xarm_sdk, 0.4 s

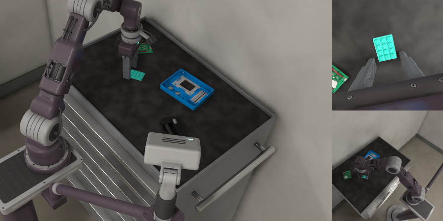R 529 143 19, 0 0 -100, -87 -50 0, 52. Camera -183 -699 1061, 49 45 -75, 74 -67 9
arm.set_servo_cartesian([529.2, 143.5, 18.5, -179.9, 0.1, -60.0])
arm.set_gripper_position(405)

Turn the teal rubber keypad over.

arm.set_servo_cartesian([529.1, 143.4, 12.2, -179.9, 0.1, -60.5])
